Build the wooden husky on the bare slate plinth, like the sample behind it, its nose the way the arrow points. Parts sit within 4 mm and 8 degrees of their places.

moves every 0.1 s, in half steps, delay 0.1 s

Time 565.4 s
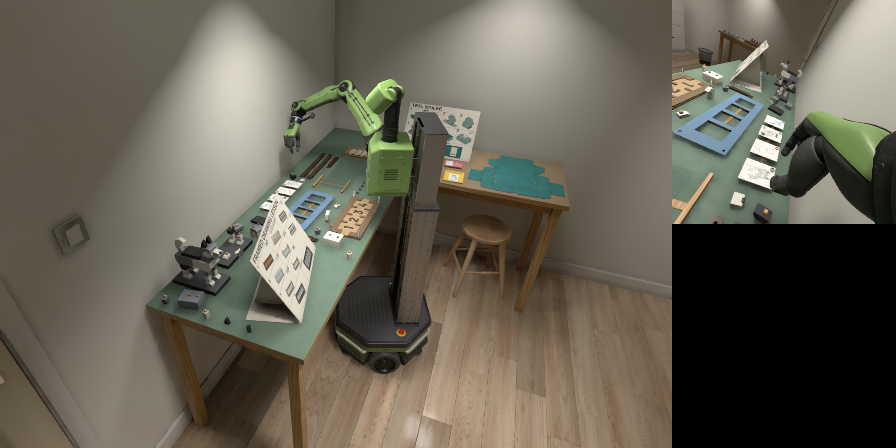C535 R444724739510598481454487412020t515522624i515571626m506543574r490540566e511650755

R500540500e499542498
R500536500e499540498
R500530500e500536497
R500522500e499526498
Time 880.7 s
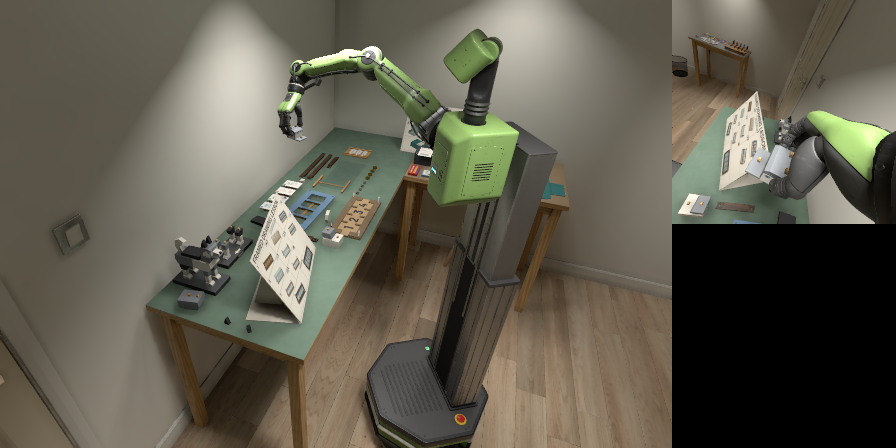C535 R465648621514598488440499420039t515519624i524573626m506573625r490543556e537586626

B458500506
B469500504
B482500502
B493500503
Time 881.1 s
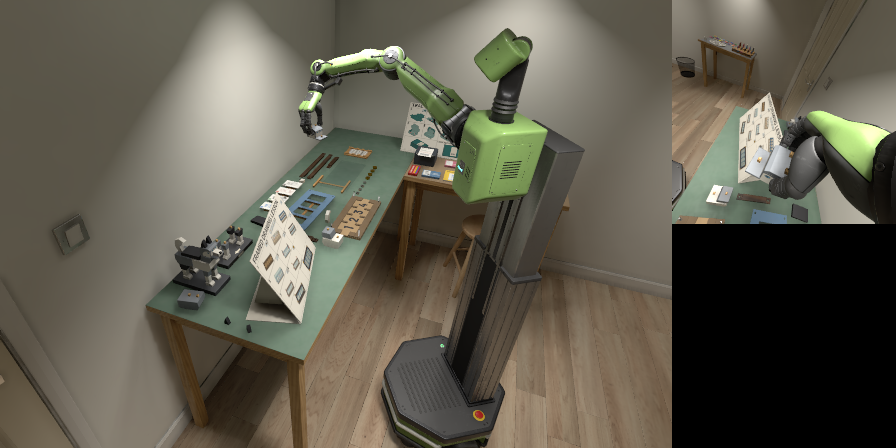C535 R479647623514598488441499419039t515519624i524573626m506573625r490543556e549586627

B494500511
B488500526
R501498497t500515497 B479499542
R509494496 B472498556
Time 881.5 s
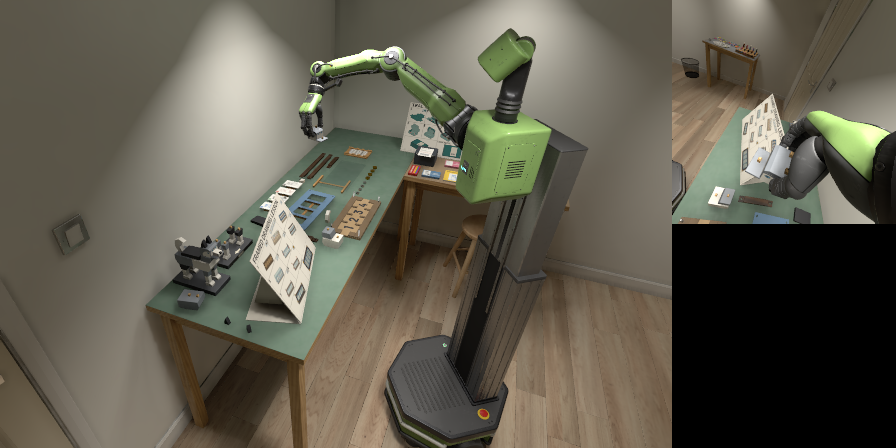C535 R477648618515598489444499417039t515519624i524573626m506573625r490543556e549586626

B467498565
B465498569
R497500499 B464498570
B466498568
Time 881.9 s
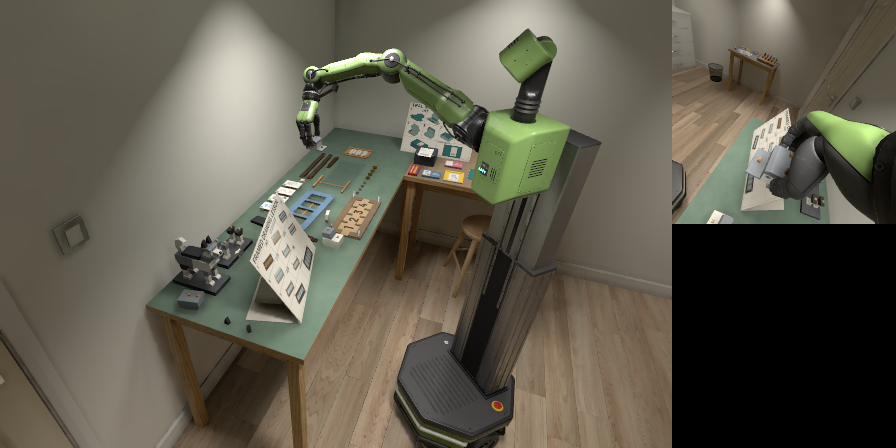C535 R478647593517598492460499408039t514519624i524573626m506573625r490543556e546586614

R500500500 B470498561
B475499549
R500500500 B483499534
B491499518
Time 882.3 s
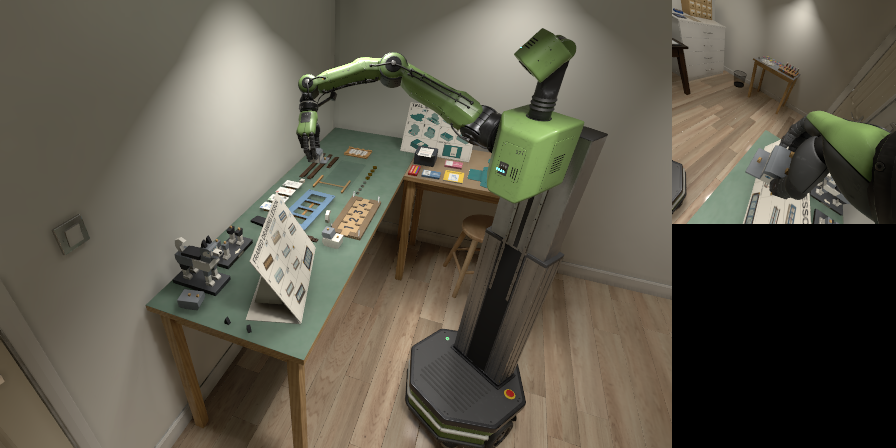C535 R482647568518598495478499403039t514519624i524573626m506573625r490543556e545586601

R496502504
hold
hold
R502498500
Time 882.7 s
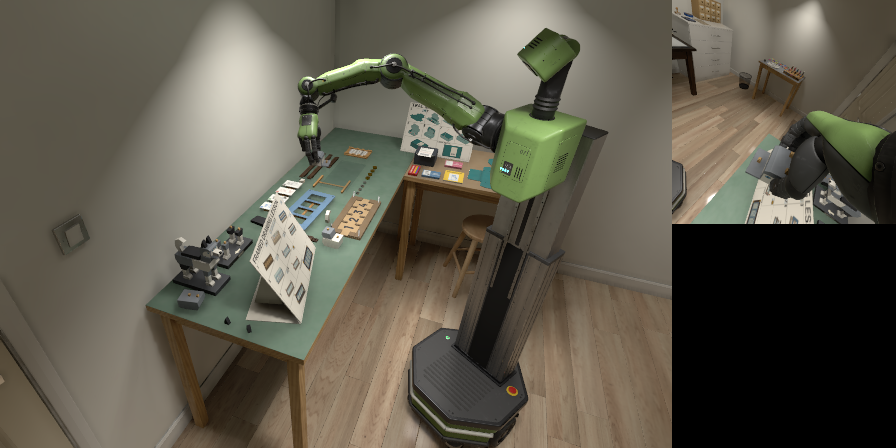C535 R482648565519598495481499402039t514519624i524573626m506573625r490543556e545586599

hold
hold
hold
R496500500
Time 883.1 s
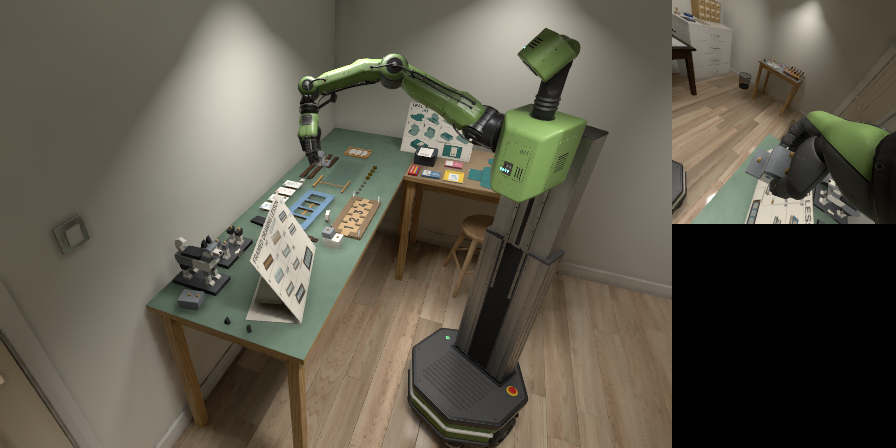C535 R483648565518598495481499402039t514519624i524573626m506573625r490543556e545586599

R486500507496508504500
R475498515493516510500
R463498524491524514500
R454498532489530517500
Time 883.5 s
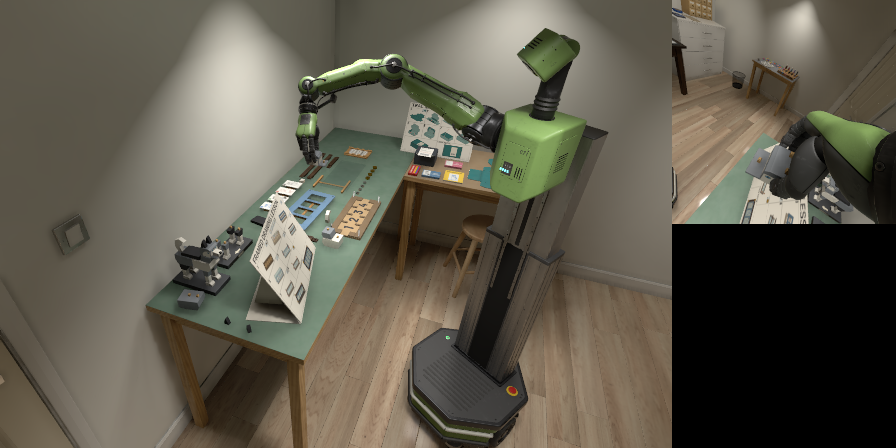C535 R480648566514599492475496403039t514519624i524573626m506573625r490543556e545587601

R450498537487532519500
R450498537487532519500
R452496538487532519500
R454496540487534517500
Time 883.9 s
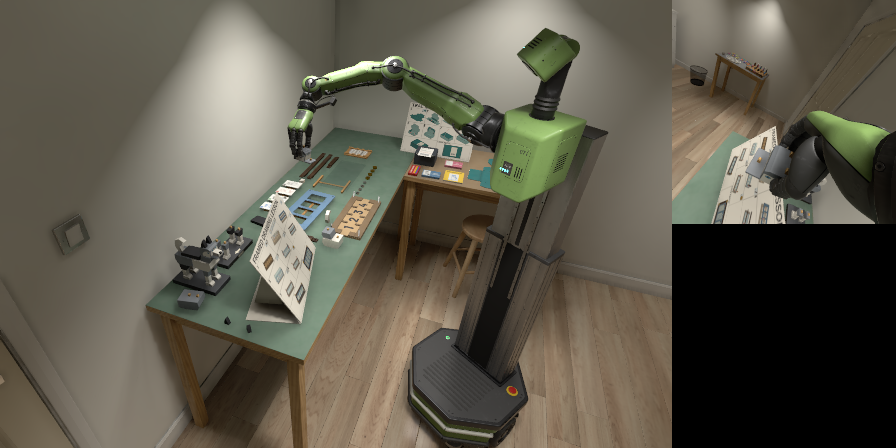C535 R469647573499598481456483412039t514519624i524573626m506573625r490543556e548591609

R454498544487534517500
R456498546487534515500
R458498550487534515500t502515498i499492498
R460500550487534515500
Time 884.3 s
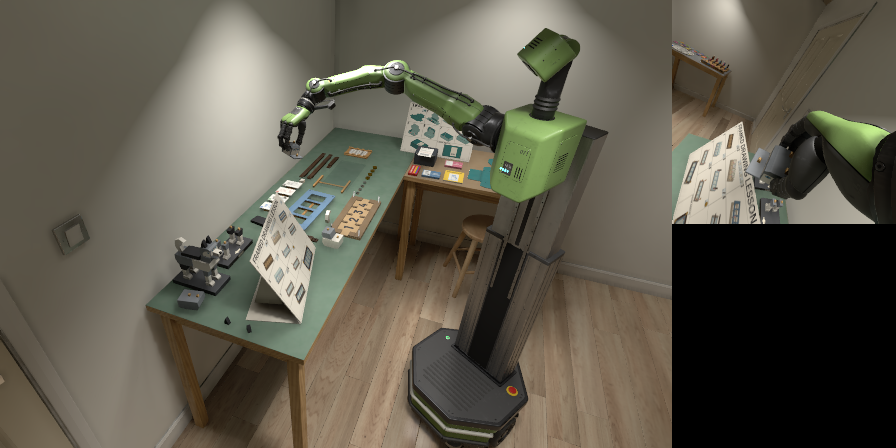C535 R459647582483595474438469428039t514519624i524573626m506573625r490543556e550596616

R463502552485534515500
R465502554485534513500
R469504556485534511500
R471508556487534511500
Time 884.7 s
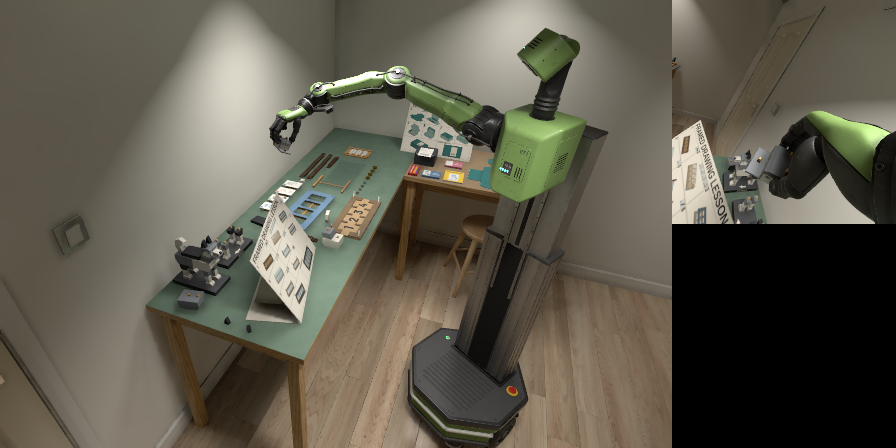C535 R450647593466589470426455449039t515518625i524572625m506572625r490543556e553602622

R473510557485536511500
R475512557484536509500
R479514559484536509500
R483516559484536509500
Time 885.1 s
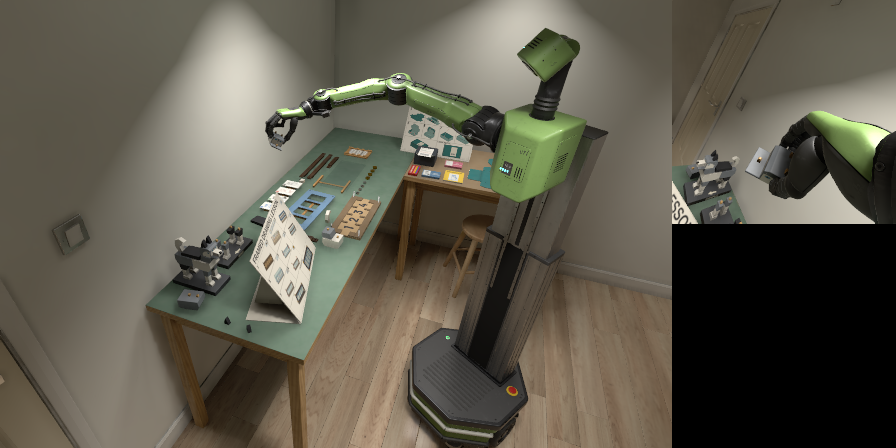C535 R443649606453583471420446475039t515518625i524572625m506572625r490543556e556609626

R485520559484534507500
R489524557484534507500
R491530555484536505500
R495530552484536505500
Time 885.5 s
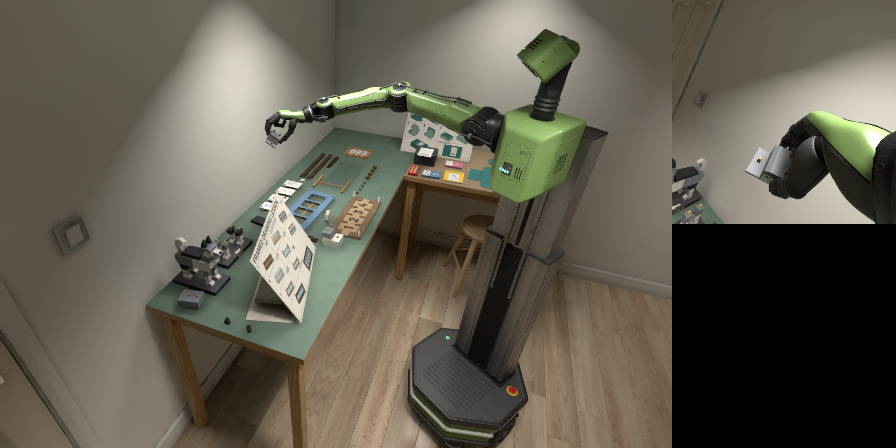C535 R439654620440576475420440506039t515518625i524572625m506572625r490543556e559619629

R498536548484536503500
R502540544482536503500
R506544538482536503500
R510548532484536501500
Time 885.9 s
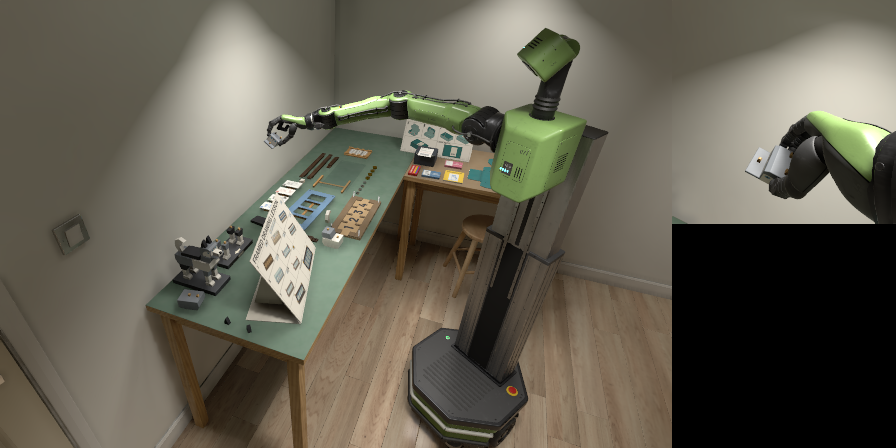C535 R438660629434573482426440531039t515518625i524572625m506572625r490543556e560626630

R513550521484534499500
R519554513482534499500
R524558503482534499500
R528558495482534497500
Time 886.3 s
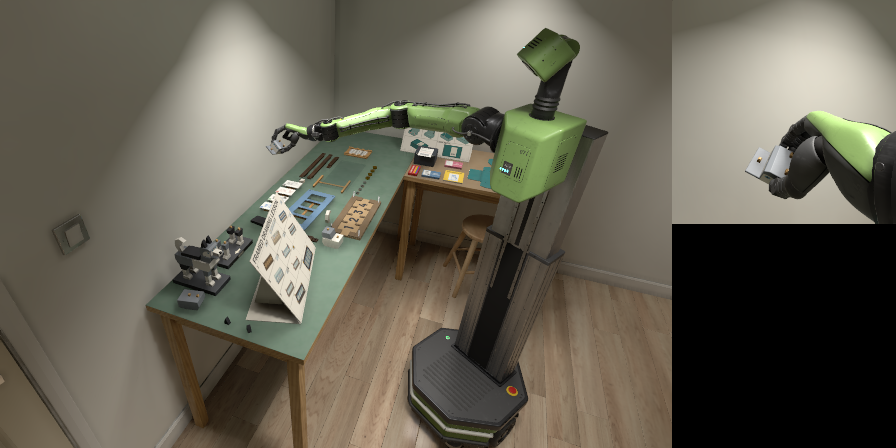C535 R441671635430571490437446556039t515518625i524572625m506572625r490543556e562635630

R533558484484534497500
R537560478484536495500
R543558472484536495500
R546556466484534493500
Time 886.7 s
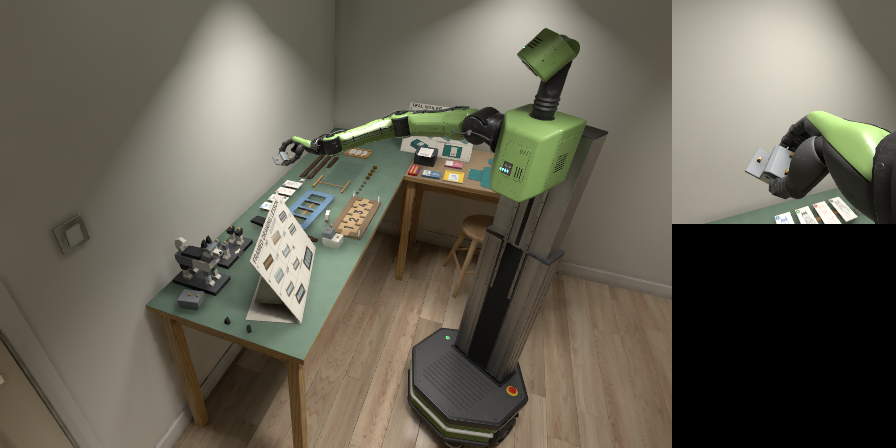C535 R448684633431572499453456577039t515518625i524572625m506572625r490543556e563644629

R550552461484534493500
R556548457484536491500
R562544455486536491500
R568542451486534491500
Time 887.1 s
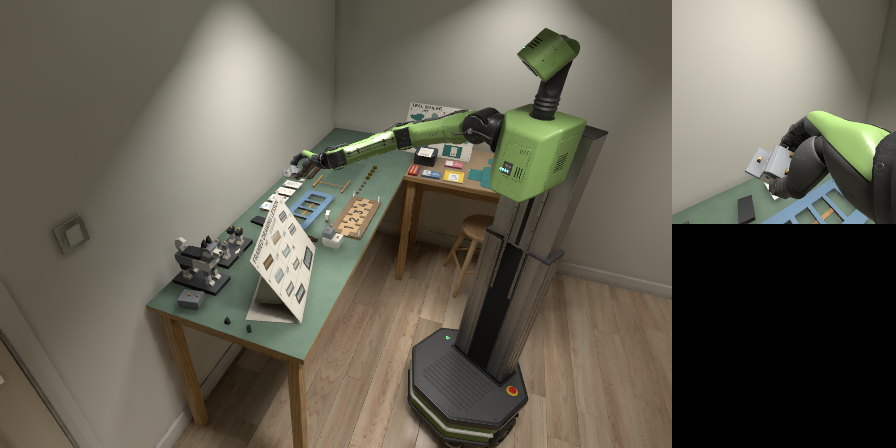C535 R460696624437577508475470592039t515518625i524572625m506572625r490543556e566657624

R571538448485534489500
R573534448485536487500
R572532450485536487500
R566532457487534487500
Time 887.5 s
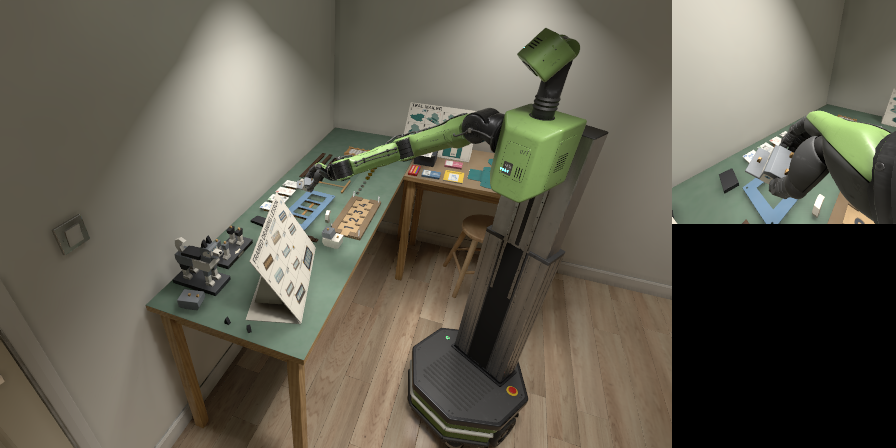C535 R476704614446583514498482598039t515518625i524572625m506572625r490543556e567667617

R554540467487534483500
R543552476487532481500
R525568485485532481500
R514574491487528481500
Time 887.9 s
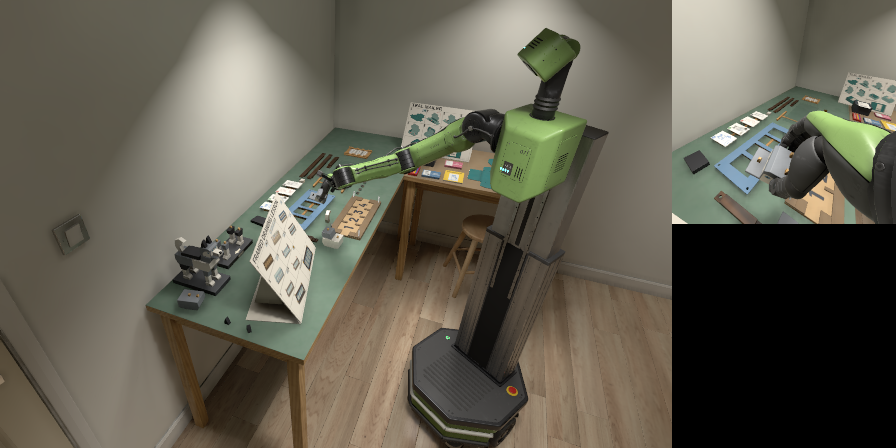C535 R487712608458589517518489598039t515518625i524572625m506572625r490543556e567673610

R506550494491516486500
R502518498t500516497i499493499
hold
R502498500500500500500
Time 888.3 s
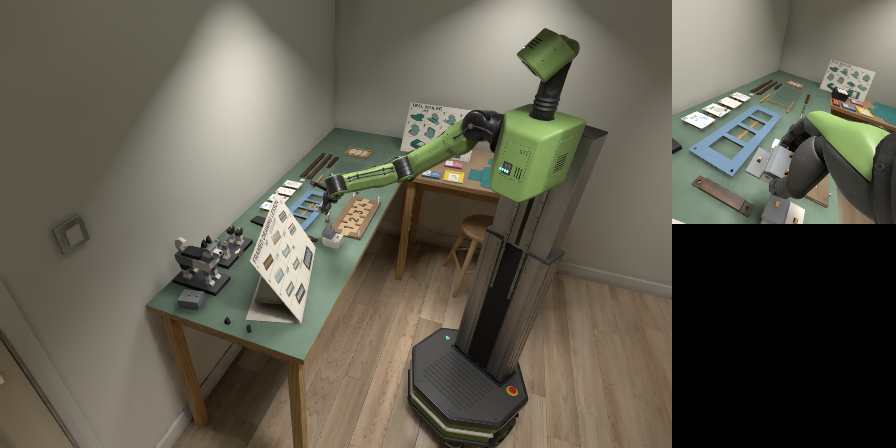C535 R489723607469594516530493595039t515518625i524572625m506572625r490543556e565677602

R500506498498502498500
R504544492494510490500
R507578488487518481500
R511578483487516481500
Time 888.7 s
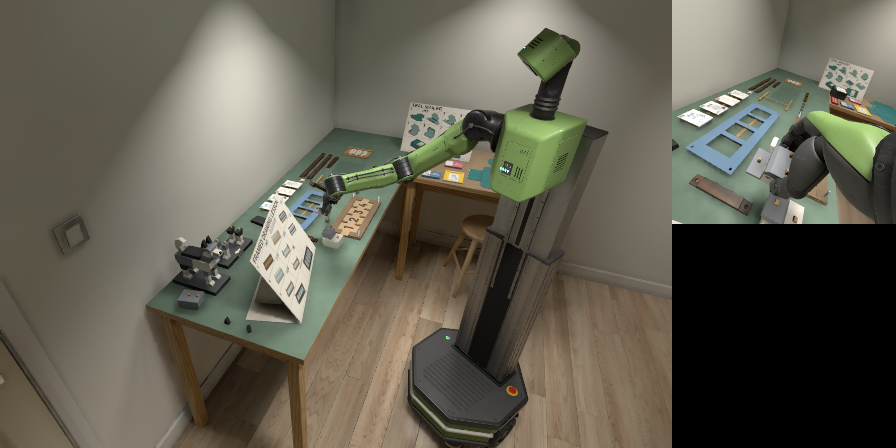C535 R489727606472595515532495594039t514518625i523572625m506573625r490543556e564678599

R509552484491510486500
R507524490496504494500
R504506498
hold
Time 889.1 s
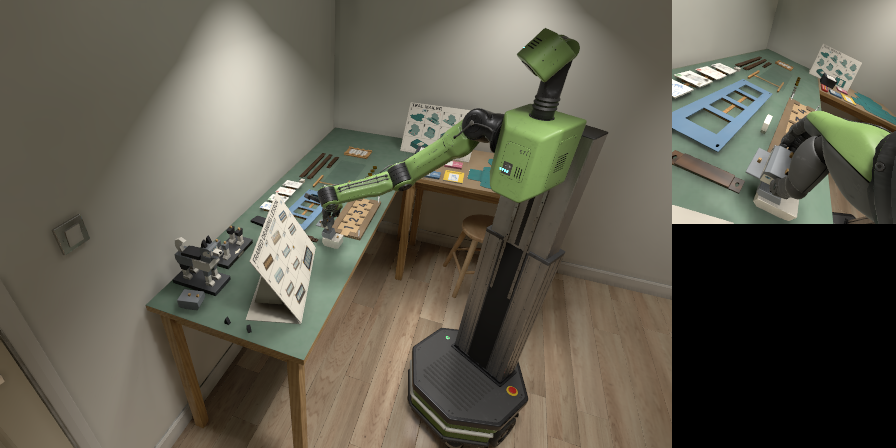C535 R492739603484598510540497592039t514518625i523572625m506573625r490543556e560679590

hold
hold
hold
R500498500t502516497m500493498
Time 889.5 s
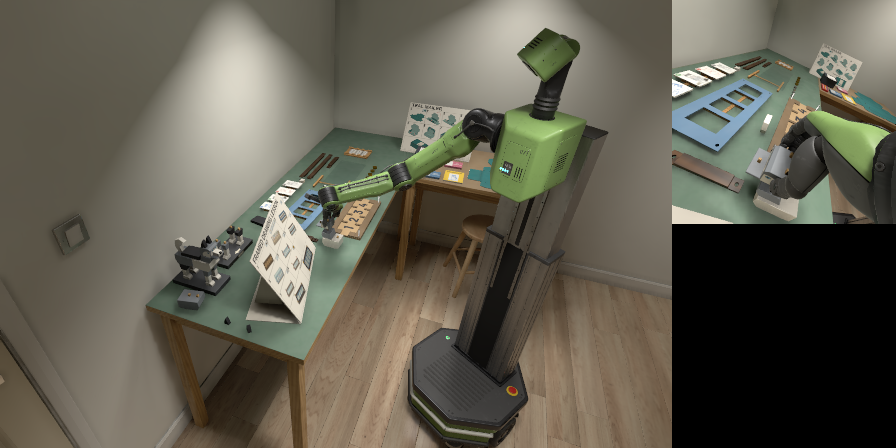C535 R492739603484598510540497592039t514518625i523572625m506573625r490543556e560679590

hold
R498498500
hold
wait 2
R502504498
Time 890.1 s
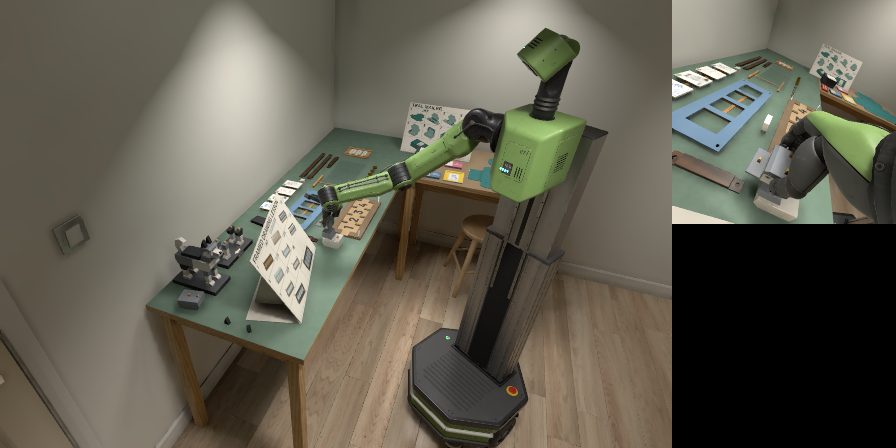C535 R491739603484598510540497592039t515518625i523572625m506573625r490543556e560679590

R502508496500498500500
R502510496498498500500
R502508498
R500506498
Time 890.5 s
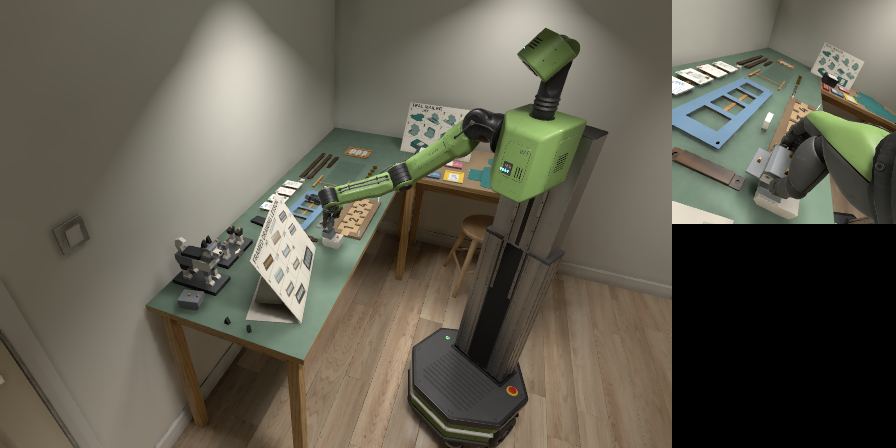C535 R492741603484598509539498592039t515518625i523572625m506573625r490543556e561679590

R500504500
R500504500
R502504500
R502506500
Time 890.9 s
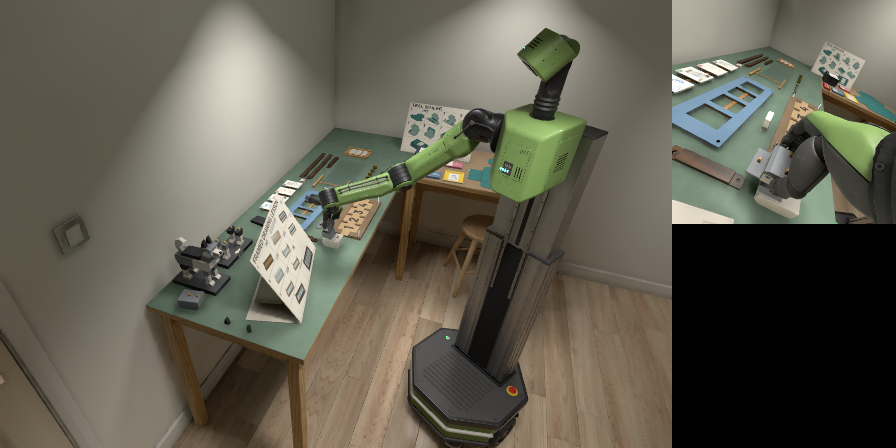C535 R492742603483598509539498592039t515518625i523573625m506573625r490543556e561679589

R500506500
R500504500
hold
R500500498
hold
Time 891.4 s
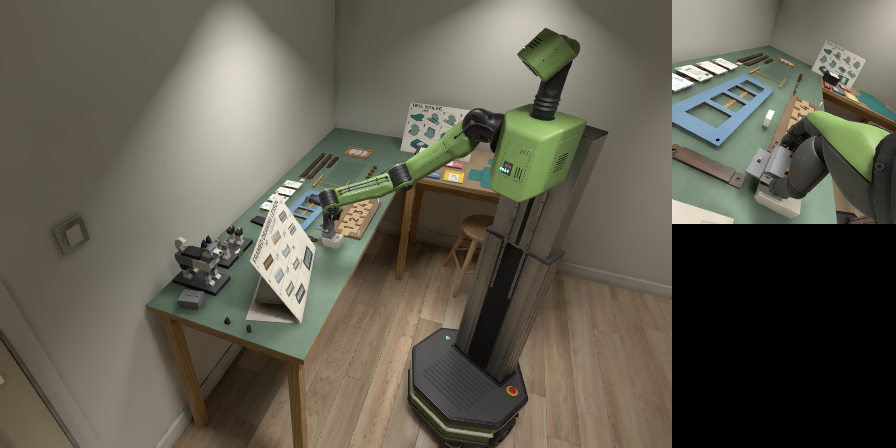C535 R492743603483598508539499592039t515518625i523573625m506573625r490543556e561679589

R500500498500500500500
hold
R500500500
R500502500500500502500
R500504500
R500506500
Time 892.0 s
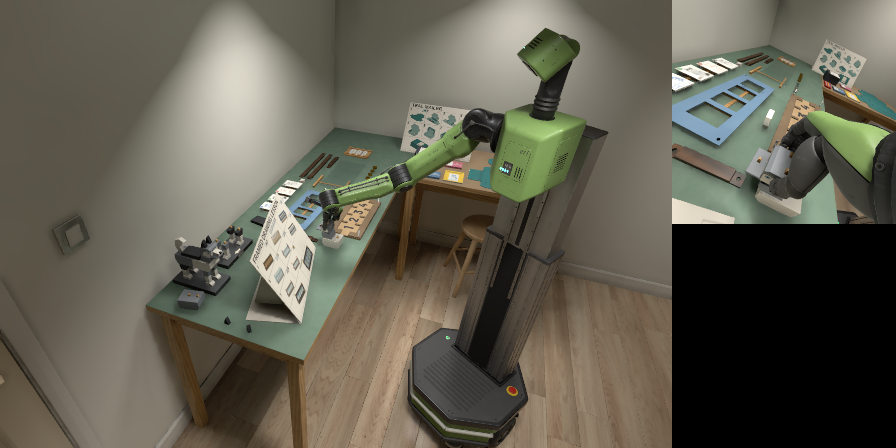C535 R492743603483598508539499592039t515518625i523573625m506573625r490543556e561680589

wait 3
Rt501508499i500496499m500496499
Rt501500500i500499500m500499500
R500500500t500498500i500502500m500501500
Rt500498500i500503500m500503500
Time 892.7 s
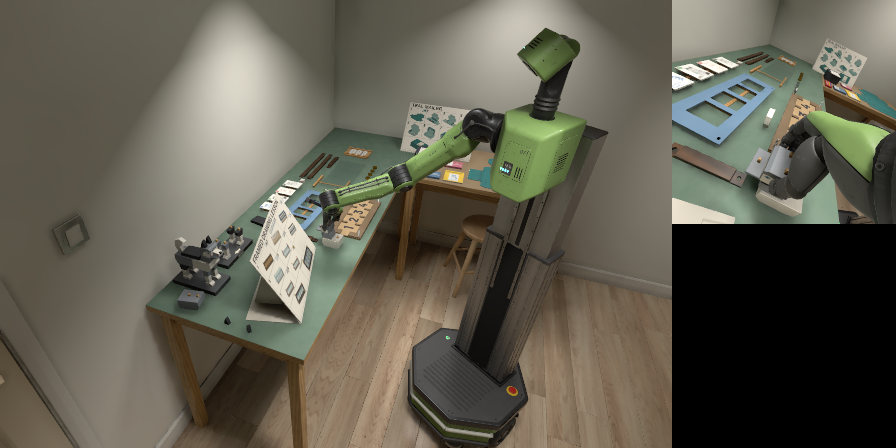C535 R492744603483598508539499592041t515517625i524573626m507573625r490543556e561680589

Rt500497500i500504500m500504500
Rt500493500i500508500m500508500r500499502
Rt500495500r500499505
Rr500499505
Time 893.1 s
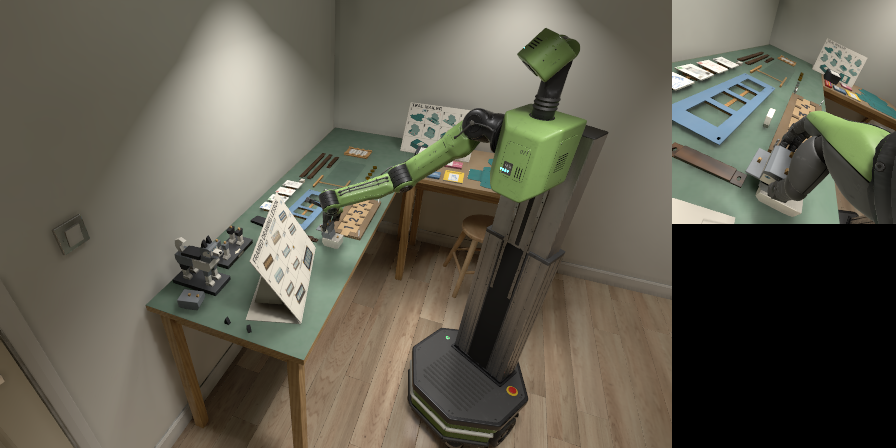C535 R492744603483598508539499592054t515511625i524581626m507581625r490542558e561680589

Rr500499506
Rr500499505
R502496498t500501500r500499504
R502488498
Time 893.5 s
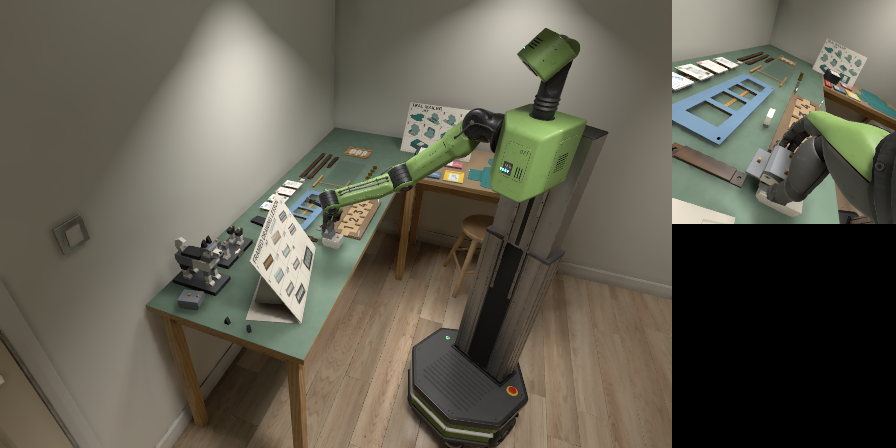C535 R492744603483598508539499592056t515511625i524582625m507582625r490541565e561680589

R504476498504500500500r500500501
R506466496r500500501
R508462496504500498500
R508462496504502498500
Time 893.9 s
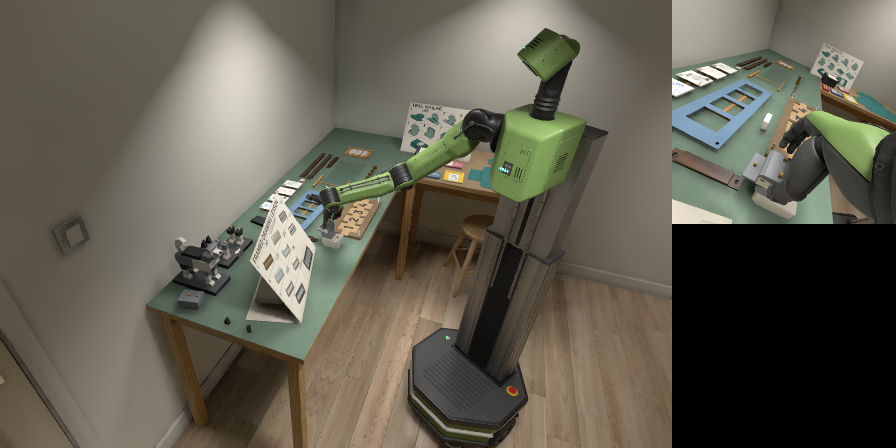C535 R493739602483598510539497592056t515511625i524582625m507582625r490540566e562680591

R506470498504502500500
R504484498502500500500
R502496500
hold
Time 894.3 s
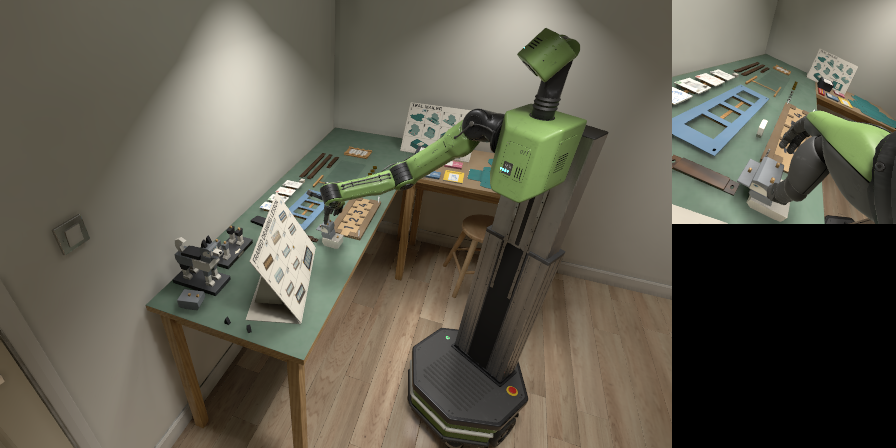C535 R494733602483598513539495592056t515511625i524582625m507582625r490540566e562679592

hold
hold
R508494498502498508500t500496500i500504500m500505500
R518486493507498516500t500492500i500508500m500508500
R533478488507496524500
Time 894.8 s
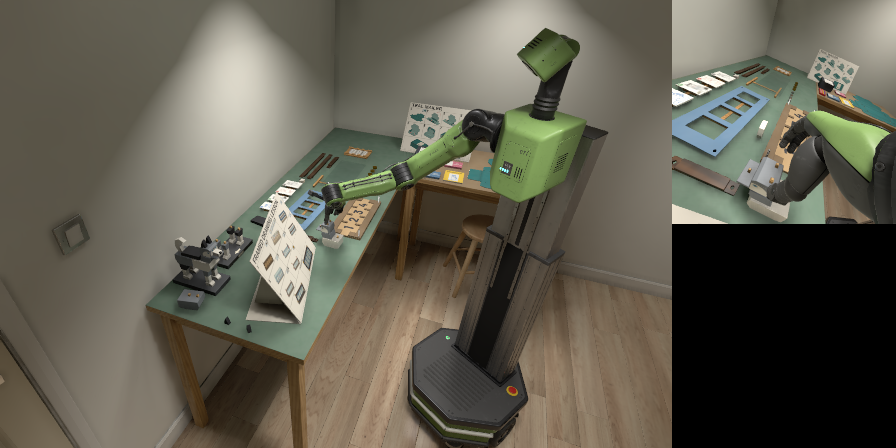C535 R494733602480597514539495592059t515510625i524584626m507584625r490540566e563680593

R543474484505494526500
R541478484503492520500
R529484486501494514500
R516494491
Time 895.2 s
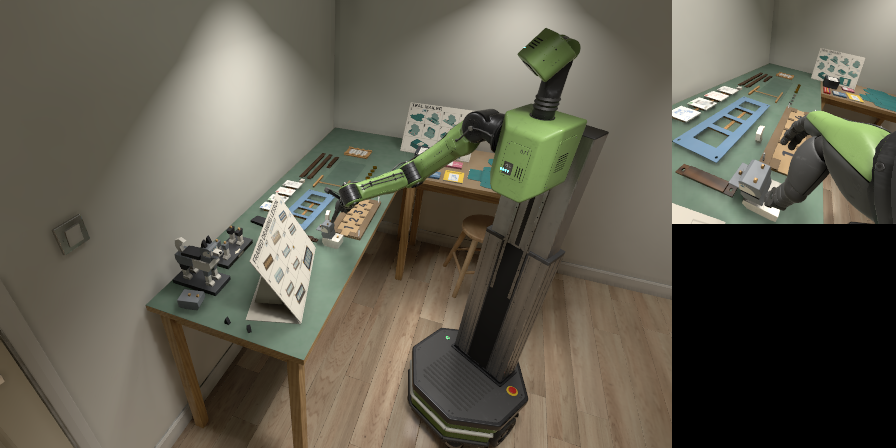C535 R502728599464592516535497594071t515504625i524590626m507590625r490540566e573683603

hold
R500500500
hold
R500500500500500500500
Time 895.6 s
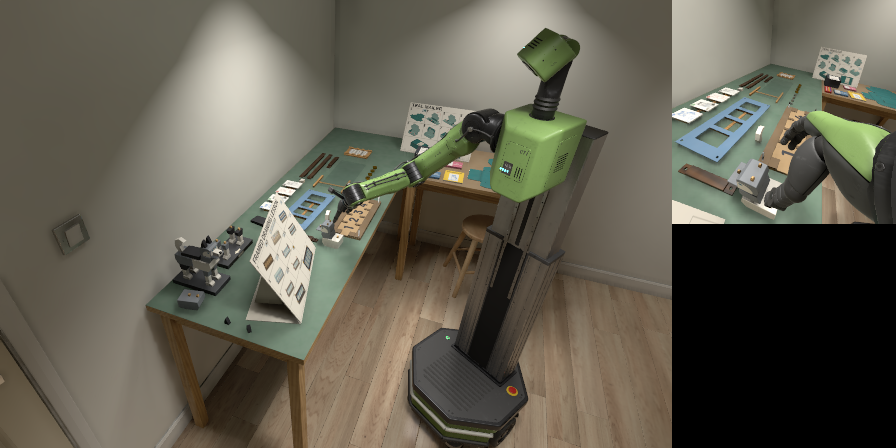C535 R503727598462591516535498594071t515503625i524590626m507590625r490540566e575683605

R500508500e500510500
R500524500e500524500
R500540500e500538498
R500552498e502546498
R500556498e502548498
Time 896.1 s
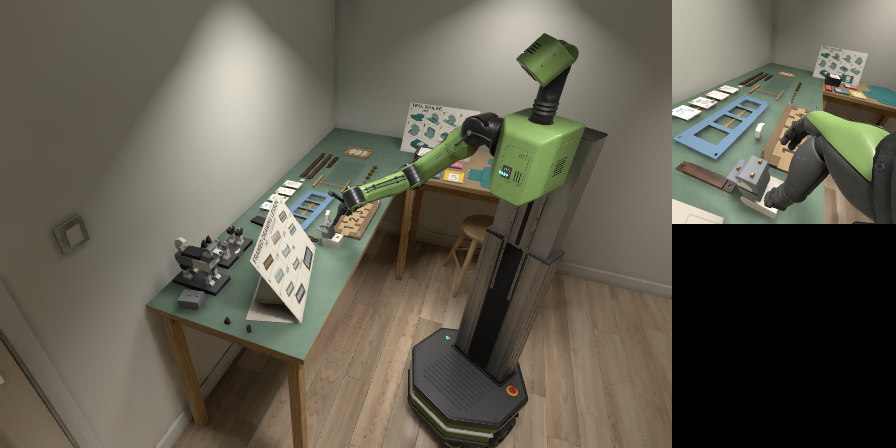C535 R503732598462591516535498594071t515503625i524590626m507590625r490540566e575687605

R500550498e500546498
R500546500e500546500
R500542500e498544500
R500536500e498542500
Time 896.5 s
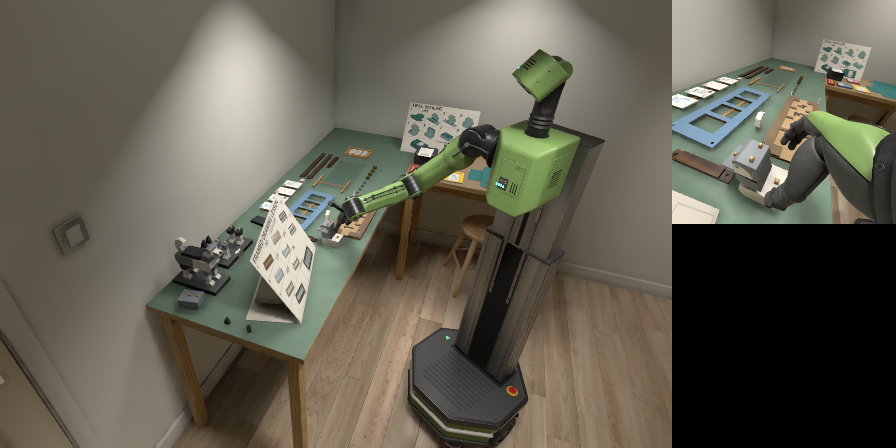C535 R503743598462591515535499594071t515503625i524590626m507590625r490540566e575698604

R500522498e496530500
hold
hold
hold
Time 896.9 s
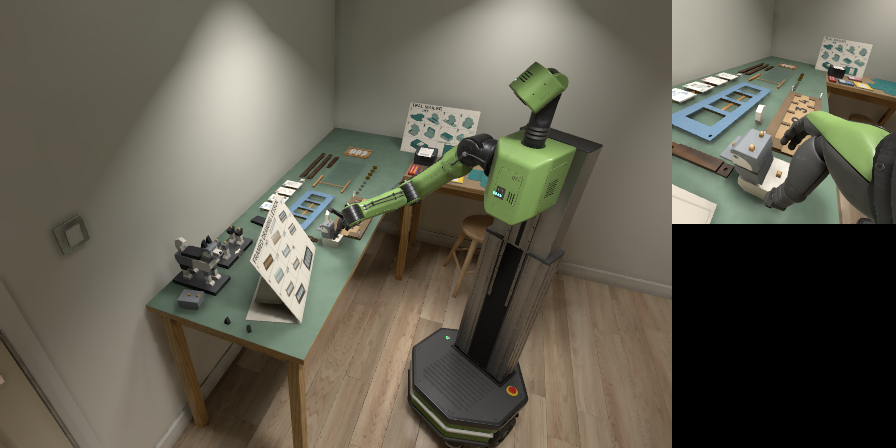C535 R503749598462591516535498594071t515503625i524590626m507590625r490540566e575704605

hold
hold
R494518502498506496500
R490534503496510494500
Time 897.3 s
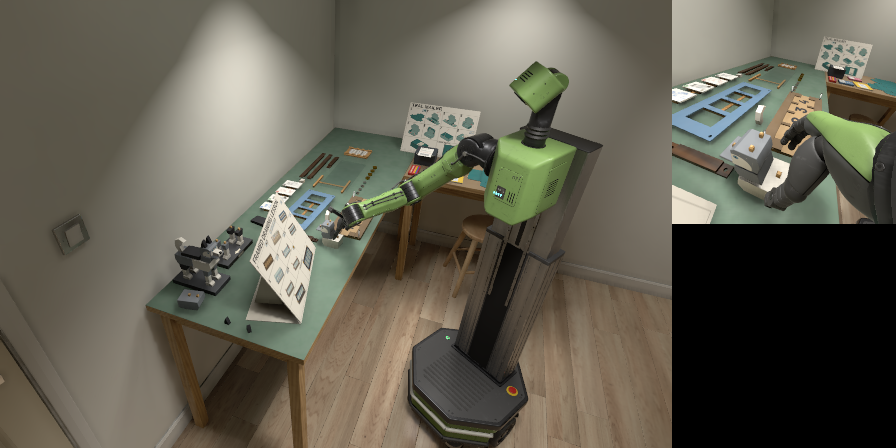C535 R503749598462591516535498594071t515503625i524590626m507590625r490540566e575704605

R484546505496508492500
R482546507496502492500
R488534505496500496500
R494516502498500498500
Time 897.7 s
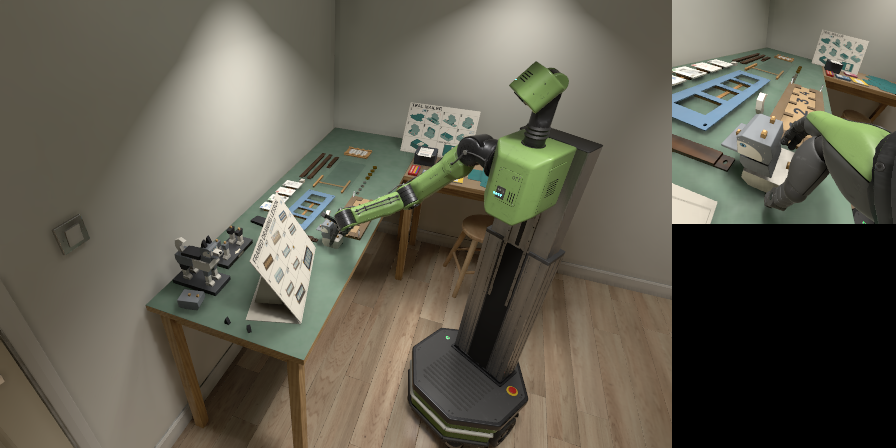C535 R500758599468594514539499592071t515503625i524590626m507590625r490540566e572705599

R498506500
hold
hold
hold
Rt500507500i500492500m500492500
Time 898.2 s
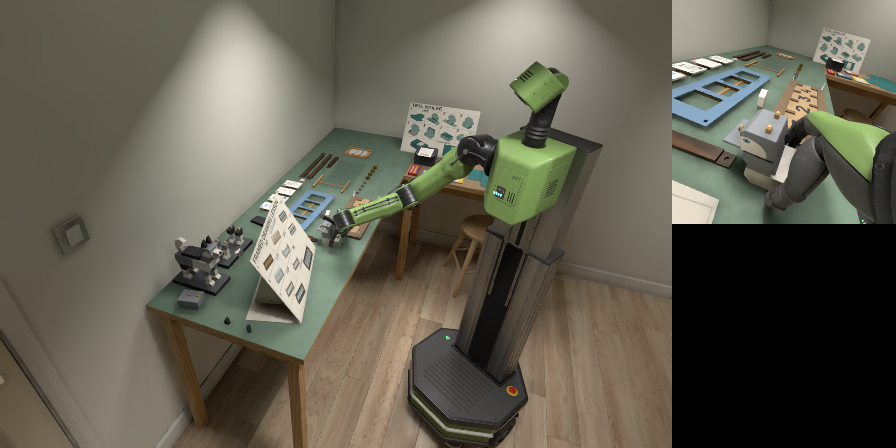C535 R499759599469594513539500592071t515503625i524590626m507590625r490540566e571705598

Rt500511500i500489500m500488500
Rt500511500i500489500m500488500
Rt500510500i500489500m500489500
Rt500499500i500500499m500499500
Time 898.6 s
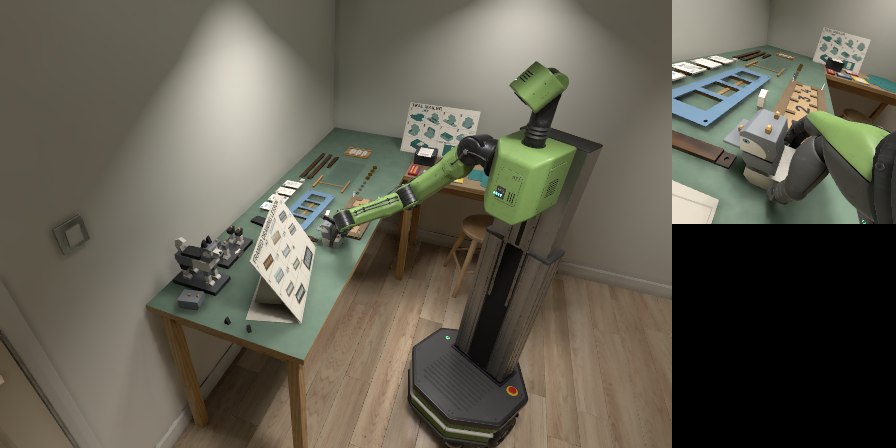C535 R499759600469594514539500592052t515511625i524579626m507579626r490540566e571705598

Rt501508499i500498499m500497498r500500499
Rt501518497i499494499m499493497r500500497
Rt502524496i499490499m499490497
Rr500500497
R502496500t501524496i499487498m500486497r500500497
